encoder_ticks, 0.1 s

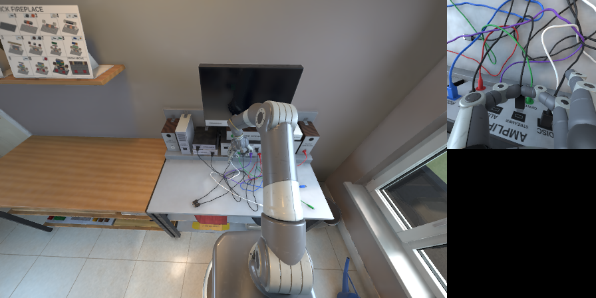R joints 6 52 16 84 -48 62 -81, 677 -4 129, -4 -22 -98, -1 98 -22, 0, tips 0 -13 158, 30 95 177, 0 7 161, -30 95 176. Torso joints 812. Base. Camera 19 153 921, 68 -3 -74, -4 -100 0
2112,2644,2229,3002,1498,2754,1122,0,0,-13,158,30,95,177,0,7,161,-30,95,176,812,0,0,2048

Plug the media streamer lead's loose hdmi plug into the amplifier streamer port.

2107,2653,2224,2976,1497,2775,1115,0,0,-1,150,30,95,176,0,-13,147,-30,95,176,812,0,0,2048
